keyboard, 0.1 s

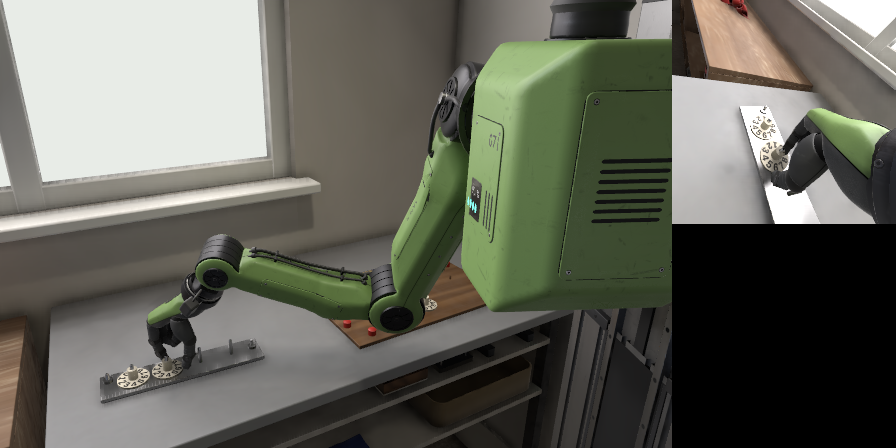R -286 509 721, 0 100 0, -93 0 37, 16, tips 15 25 124, 15 69 125, 7 44 74, -10 40 66. Base. Camera 538, 0 34 94, 100 1 0

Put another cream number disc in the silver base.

> a1 f1 s1 x1
